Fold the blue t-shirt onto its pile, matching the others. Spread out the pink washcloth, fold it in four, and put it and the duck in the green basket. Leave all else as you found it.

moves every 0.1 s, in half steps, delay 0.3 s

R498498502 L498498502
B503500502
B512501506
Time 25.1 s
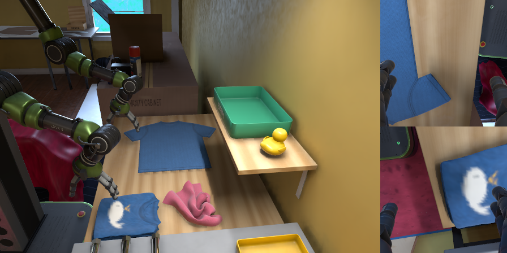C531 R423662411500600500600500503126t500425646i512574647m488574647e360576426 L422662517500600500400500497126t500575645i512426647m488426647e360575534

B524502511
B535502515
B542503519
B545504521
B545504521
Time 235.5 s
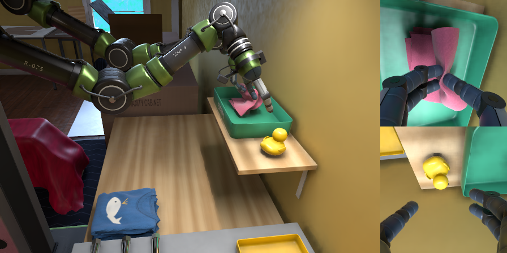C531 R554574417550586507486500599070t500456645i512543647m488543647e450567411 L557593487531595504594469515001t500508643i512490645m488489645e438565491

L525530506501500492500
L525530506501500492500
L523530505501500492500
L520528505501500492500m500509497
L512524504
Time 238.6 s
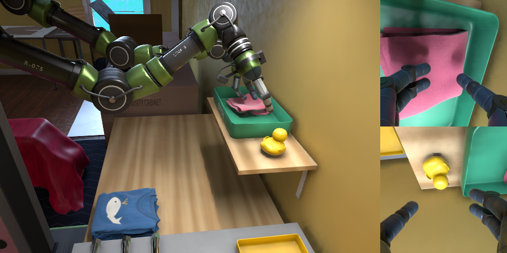C531 R554574417550586507486500599070t500456645i512543647m488543647e450567411 L561599488535593505592464515036t500527646i512474647m488474647e439563491

R503506492500486498500
R505510491500478498500i500499500m500499500
R510514487501470496500
R512518484501464496500
R515520480501460494500
R515520480501460494500t500501500m500499500
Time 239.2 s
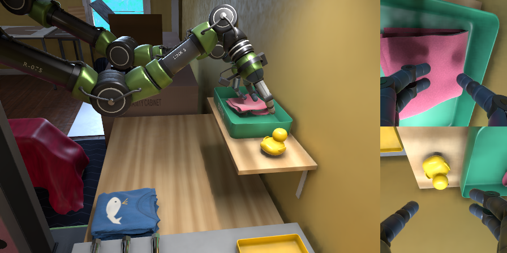C531 R555575416550586511479500598070t500456645i512543647m488543647e449568409 L561599488535593505592465515036t500527646i512474647m488474647e439563491

R515522480499460494500i500499500
R517520480499460494500
R517520482501458494500t500504500i500497500m500497500
R515520482501460494500t500501500i500499500m500499500
R512518484501464494500
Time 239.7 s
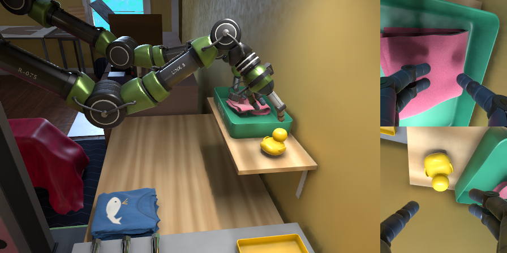C531 R558580413547585525451501587068t500457645i512542647m488542647e447573402 L561599488535593505592465515036t500527646i512474647m488474647e439563491

R510514487501472496500
R507510491501480496500t500499500
R503506494500486498500
R500502498
hold
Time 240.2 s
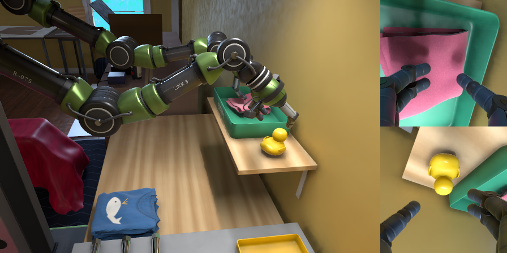C531 R562584409541583538428503570065t500458645i512541647m488541647e448574395 L561599488535593505592464515036t500527646i512474647m488474647e439563491

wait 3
R496498501
R495498503
hold
hold
R496496501
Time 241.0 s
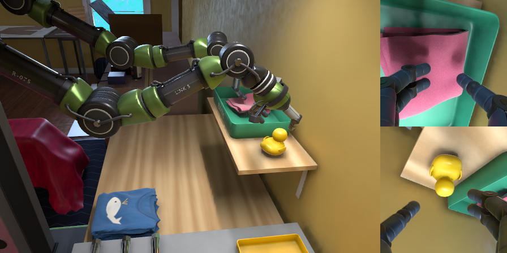C531 R563585408539583540424504565066t500458645i512541647m488541647e448573393 L561599488535593505592465515036t500527646i512474647m488474647e439563491

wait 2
L496494501
R496498499500502502500t500501500i500499500m500499500 L492488501
L488476500498498500500
R494498499501504504500 L480466501498498502500
R492498499501506506500t500504500i500497500m500497500 L469454502
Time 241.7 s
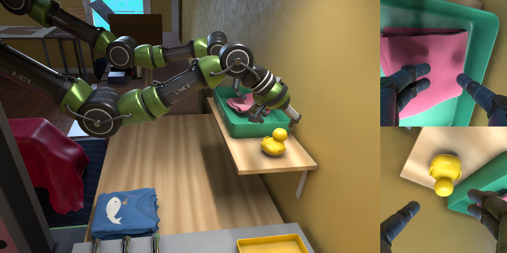C531 R563585409539583540424504565066t500458645i512541647m488541647e448573393 L561598488535593505592465515036t500527646i512474647m488474647e439563491

R492498497501510508500t500502500i500498500m500498500 L457448502499496504500
R490498497501512510500t500506500i500496500m500496500 L441444504499494506500
R490498497500512512500t500502500i500498500m500498500 L427442504497494506500
R491496495502512512500t500505500i500496500m500496500 L410446505497494506500
R491496495502514512500t500501500i500499500m500499500 L400454506497494506500
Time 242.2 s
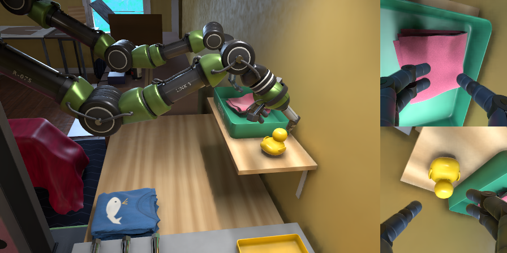C531 R562585408537584539428500569061t500461646i512539647m488539647e448572394 L555590488534594505592466517036t500527646i512474647m488474647e437566491

R489498494502516514500t500504500i500497500m500497500 L394462507497494508500
R489498494500516514500t500501500i500499500m500499500 L390468508497494508500
R489498494502514514500t500504499i500497499m500497499 L388476508497494508500
R489500494502514514500t500501500i500497500m500497500 L388482508499494508500
R491498495502514514500t500504500i500497500 L388488508499494510500
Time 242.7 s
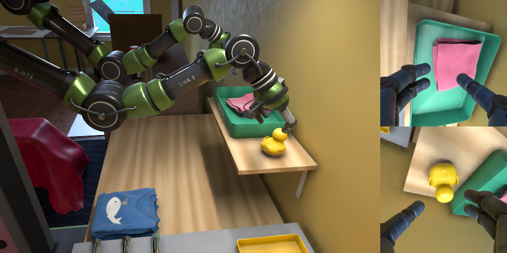C531 R560585406532587537436492576053t500465646i512535647m488535647e451569394 L535579489530595504593470522036t500527646i512474647m488474647e430577491

R491498495500514514500t500501500i500497500m500497500 L388490508497494510500
R491498495500516514500t500505499i500497499m500497499 L387494510497494510500
R489500494502516514500t500501500i500498500m500497500 L387496510497494508500
R489498494502514514500t500503500i500498500m500498500 L389500510499494508500
R489500494502512514500t500500501m500498501 L396502509499494508500
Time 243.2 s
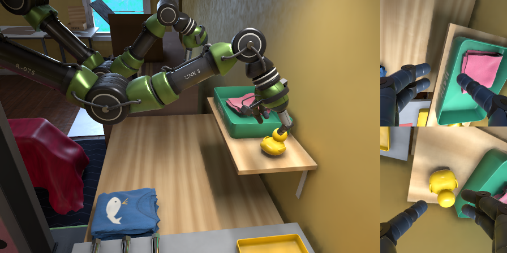C531 R559586405526590535446484583046t500469645i512532646m488532646e453565395 L510576491525597503593475527036t500527646i512474647m488474647e420587491

R491496495500512512500t500504500i500498500m500498500 L406502509
R493498495501510510500t500499500 L418502506
R494498497501508508500t500499500 L434502507
R494498499501506506500 L449504505
L463502505
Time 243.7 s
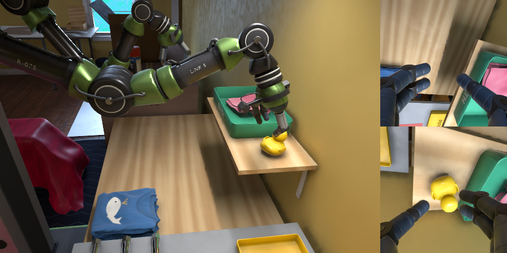C531 R557586403520592533457478588040t500472645i512529646m488529647e456560395 L488576493521598503593479531036t500527646i512474647m488474647e410595492

R494500499500504502500 L475502503
R496498499 L486500502
hold
hold
hold
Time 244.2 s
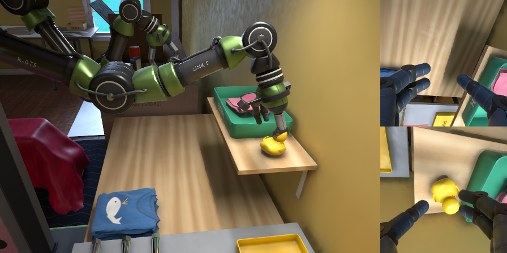C531 R556586403518593533462476589041t500471645i512528646m488528646e457557395 L479577494521598503593479531036t500527646i512474647m488474647e405599492

B500504500
B500514500
B500528500
B500541500
B500551500
B500558500
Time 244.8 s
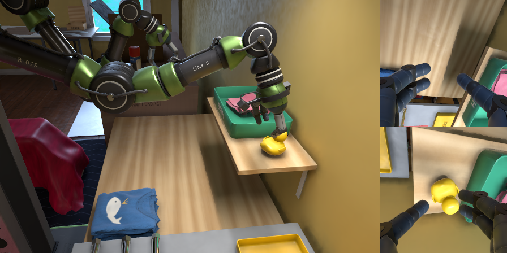C531 R556586404518593533462475589041t500471645i512528646m488528646e457557397 L478577495520598504593480531036t500527646i512474647m488474647e404599495

B500559501
B500555500
B500547500
B500536500
B500523500
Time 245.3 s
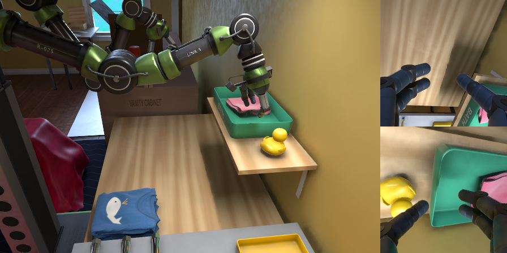C531 R552586434518593533462476589041t500471645i512528646m488528646e453557425 L474577525520598503593480531036t500527646i512474647m488474647e400599522

hold
hold
B500500500
L499500496
Re504498503 L497506508e502506502
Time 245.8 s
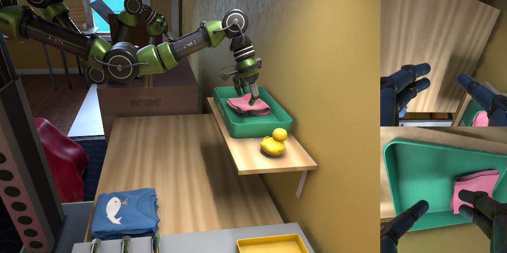C531 R550586450518593532462476589041t500471645i512528646m488528646e451557441 L472577541520598503593480531036t500527646i512474647m488474647e398599539

R495494509e506502501 L495514509e502514502
Re508506501 L495522507e502524500
Re510510501 L498530500e502530500
R498496498e510512501 L498536498e504536501
Re512514502 L498540498e504542501
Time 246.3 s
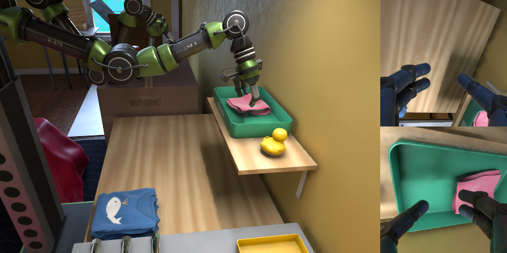C531 R550586449518593533462476589041t500471645i512528646m488528646e451558441 L472578540520598503593480531036t500527646i512474647m488474647e398600539

Re512516502 L498544500e504546501
Re512516502 L498546502e502548500
Re512516502 L498548502e502548500
Re512516502 L496546501e502548500
R496498499e510514501 L496544499e502546500
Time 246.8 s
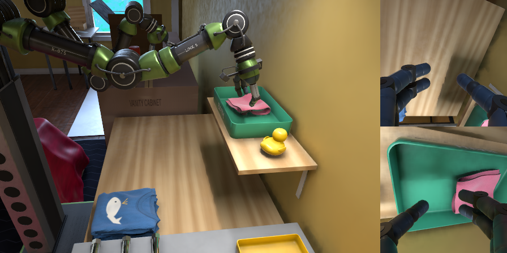C531 R550586449518593533462476589041t500471645i512528646m488528646e453562441 L472587540520598503593480531036t500527646i512474647m488474647e398608539

Re510512501 L498540500e502542500
R496498499e508508501 L498536500e502536500
Re508506501 L498530502e502530502
L496522501e502522502
L496512501e502514500
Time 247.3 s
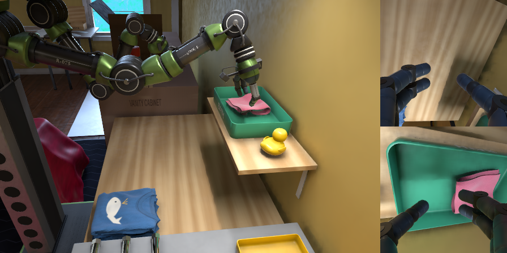C531 R550586449518593533462476589041t500471645i512528646m488528646e455567441 L472597540520598503593480531036t500527646i512474647m488474647e398619539

R496500501
hold
L498500500
hold
hold
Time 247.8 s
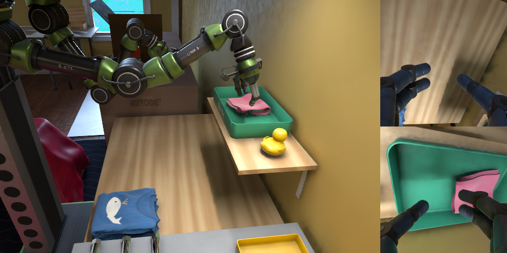C531 R550586449518593533462476589041t500471645i512528646m488528646e456569442 L472602540520598503593480531036t500527646i512474647m488474647e398624539

hold
R499500504
R501500506500502498500t500501500
R506502513502504498500t500504499i500498500m500498500
R509504520505504497500t500501500i500499500m500499500
R514506530505506495500t500503500i500498500m500498500
R519510535505508493500t500499500i500500501m500500501
R524514542507510493500
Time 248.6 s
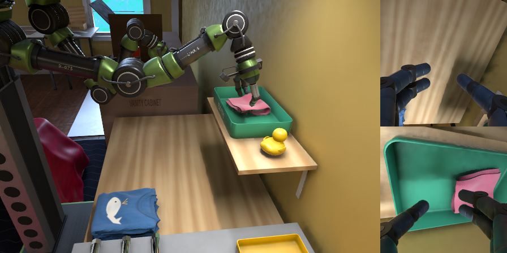C531 R551586450519592533463476590039t500472645i512528646m488528646e456568442 L472602540520598503593480531036t500527646i512474647m488474647e398624539

R528518542507512493500t500500501m500500501
R528520544507512493500i500499500m500499500
R528524542507512493500t500500501i500498499m500498499
R527526540509510491500
R527530538509510491500t500501500
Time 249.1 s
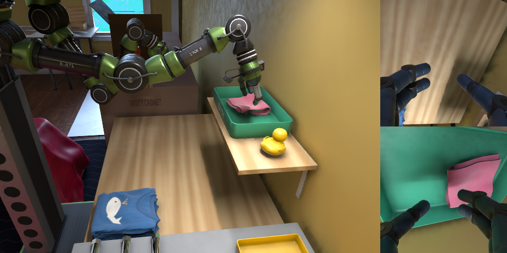C531 R556589458525590536467473591038t500472645i512528647m488527647e456566445 L472602540520598503593480531036t500527646i512474647m488474647e398624539

R525534538509512491500t500501499
R523536536507512491500
R518538529507510493500
R513540522505508495500
R508536515
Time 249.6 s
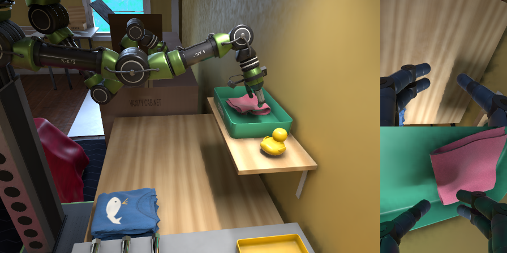C531 R563596467533586539474469591035t500473646i512526646m488525646e456562449 L472602540520598503593480531036t500527646i512474647m488474647e398624539

R503530508
R497520504
R496514501
R494514501
R494514501
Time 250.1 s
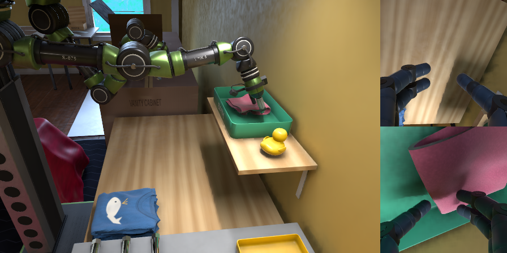C531 R568604472538583540478466591035t500474645i512526646m488525646e457558451 L472602540520598503593480531036t500527646i512474647m488474647e398624539

R492516501
R492512501
hold
Ri500500501
hold
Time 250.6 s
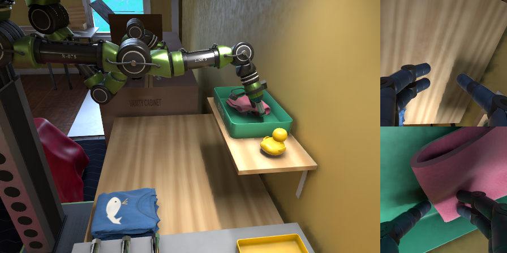C531 R568608473538583540478466591035t500474645i512526646m488525646e457556452 L472602540520598503593480531036t500527646i512474647m488474647e398624539

Rt500499501
hold
R492502499502500500500
R492504499506500501500
R492506499510500501500t500500501i500499500
R492506501512502502500t500504499i500496499m500498500
R490506503514502502500t500508498i500493498m500495499
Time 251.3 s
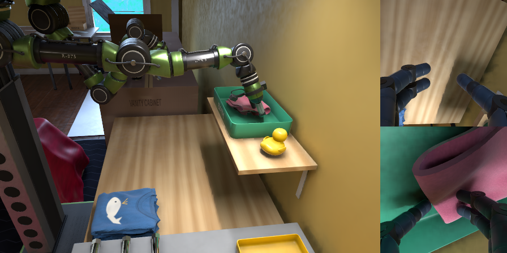C531 R568609473538583540478466591034t500474646i512525647m488525646e457556452 L472602540520598503593480531036t500527646i512474647m488474647e398624539

R489506505514504504500t500512496i500489497m500490498
R490504503514504502500t500511497i500490498m500490498
R490500501514504502500t500511496i500489497m500490497
R490502501514504502500t500509497i500489498m500491498
R492500501512504502500t500508497i500489497m500493498
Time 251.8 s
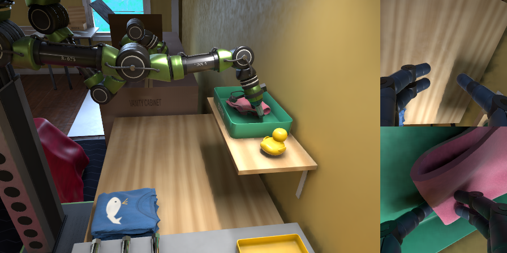C531 R568610473538580547479458588022t500482644i512521646m488521646e457559450 L472602540520598503593480531036t500527646i512474647m488474647e398624539

R492500503510504499500t500507498m500494499
R492500503508504499500i500491498m500495499
R491500505506504501500t500506499m500494499
R491498505504502501500i500491497
Rt500507498i500491497m500493498
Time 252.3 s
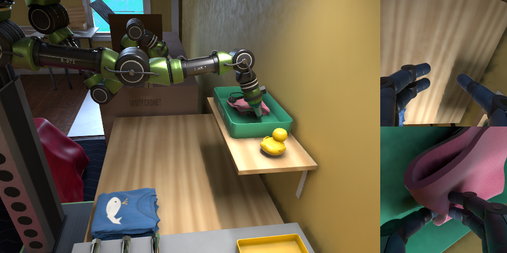C531 R567609474539575553483450585004t500491641i512514644m488512644e456563448 L472602540520598503593480531036t500527646i512474647m488474647e398624539

R493498505i500491497
R493498505t500507497i500491497m500492497
R493498505
Ri500491497
hold
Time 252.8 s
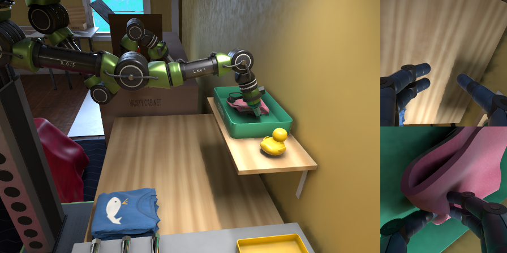C531 R567609474540574555484447583002t500492642i512512645m488512645e456565447 L472602540520598503593480531036t500527646i512474647m488474647e398624539

Rt500508497
hold
hold
Ri500491496m500491497
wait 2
R494496501
R494494501
R494488501498500500500
R492482503496500501500
R490474503i500491497
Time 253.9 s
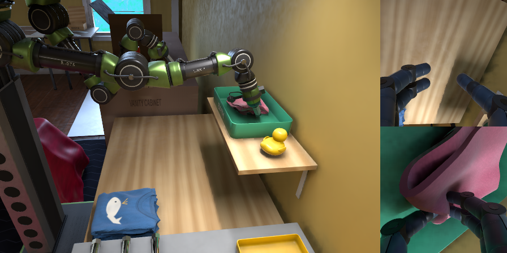C531 R567609475540574555484447583002t500492642i512511645m488511645e456565448 L472602540520598503593480531036t500527646i512474647m488474647e398624539

R490468503494498501500i500491497
R488468502
R488466502494498499500
R486468502494500499500
R487468504494500499500t500509497
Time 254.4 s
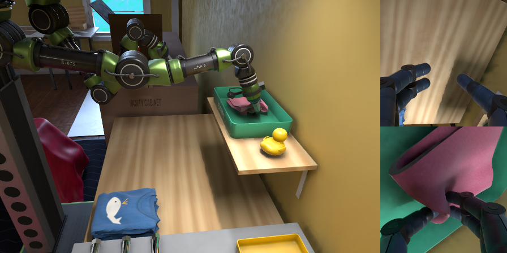C531 R566605475539575553484449585001t500493642i512510645m488512645e456564449 L472602540520598503593480531036t500527646i512474647m488474647e398624539

R487472504496500501500
R488476502i500491496
R490482501t500509496i500490496m500490496
R492486501
Rm500489496
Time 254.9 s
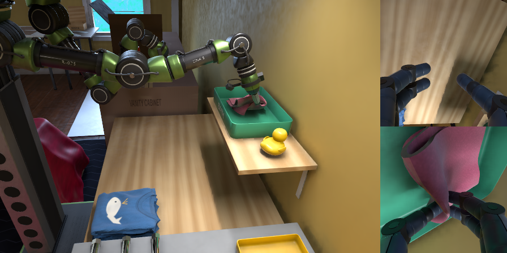C531 R564598476539578550484453587001t500493642i512511645m488512645e456565450 L472602540520598503593480531036t500527646i512474647m488474647e398624539

hold
hold
hold
hold
hold
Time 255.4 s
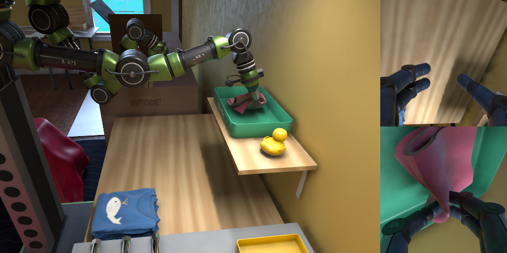C531 R564596476538578550484453587001t500493643i512511646m488512646e456564450 L472602540520598503593480531036t500527646i512474647m488474647e398624539

R494498499
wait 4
R496500499
R496502497498500500500
R498508498
R498514498
R500520500496500497500
R500524500
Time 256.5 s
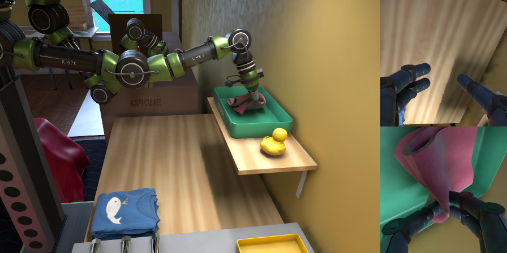C531 R563596476538578549484453587001t500493643i512510646m488512646e456565450 L472602540520598503593480531036t500527646i512474647m488474647e398624539

R500524500496500499500
R500526498496500499500
R500526498496500499500
R500526500496500497500
R498522500
